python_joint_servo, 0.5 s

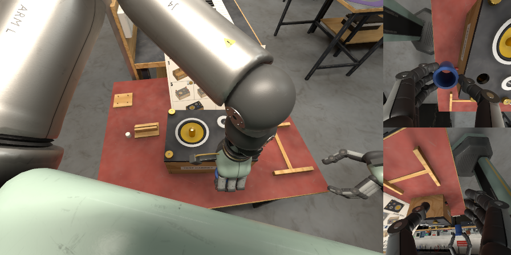R joints 112 91 -119 113 -73 30 -73, 363 -371 963, -6 57 -82, -99 -11 -1, 70, tips 0 -45 145, 23 44 147, 0 43 147, -23 43 147. L joints 114 1 -97 130 -70 15 56, 279 -41 1018, 0 1 -100, 96 28 0, 44, tips 0 29 144, 23 -24 145, 0 -33 147, -23 -24 145. Torso joints 760. Base. Camera 121 13 1472, 52 12 -85, 23 -97 0
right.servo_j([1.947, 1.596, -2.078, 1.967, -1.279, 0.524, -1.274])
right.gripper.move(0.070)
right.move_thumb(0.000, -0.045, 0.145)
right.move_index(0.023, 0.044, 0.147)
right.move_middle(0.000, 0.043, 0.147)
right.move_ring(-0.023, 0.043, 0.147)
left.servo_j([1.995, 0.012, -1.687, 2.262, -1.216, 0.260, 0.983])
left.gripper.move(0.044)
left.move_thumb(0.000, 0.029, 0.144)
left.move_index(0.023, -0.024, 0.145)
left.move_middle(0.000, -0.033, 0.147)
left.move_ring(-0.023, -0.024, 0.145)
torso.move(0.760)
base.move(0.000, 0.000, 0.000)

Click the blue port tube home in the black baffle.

right.gripper.move(0.071)
right.move_index(0.023, 0.043, 0.147)
right.move_ring(-0.023, 0.044, 0.147)
left.servo_j([2.014, 0.051, -1.765, 2.071, -1.211, 0.310, 0.743])
left.gripper.move(0.029)
left.move_thumb(0.000, 0.004, 0.136)
left.move_index(0.023, -0.014, 0.142)
left.move_middle(0.000, -0.011, 0.142)
left.move_ring(-0.023, -0.013, 0.143)
